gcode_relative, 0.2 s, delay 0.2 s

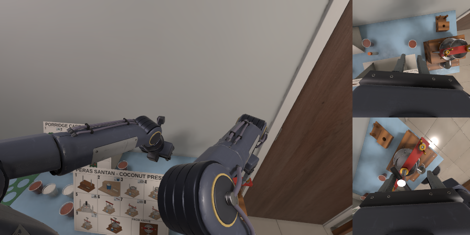R 425 -177 291, 0 1 -100, -77 -64 -1, 85. L 448 103 320, 37 -10 -92, -26 -97 0, 32. Base. Camera 60 9 802, 80 8 -59, 10 -100 0

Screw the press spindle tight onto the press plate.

T1 G91 G1 X3.9 Y9.3 Z-0.2 A0.3 B0.1 C-0.1 S47.7
T2 G91 G1 X0.3 Y1.0 Z-0.2
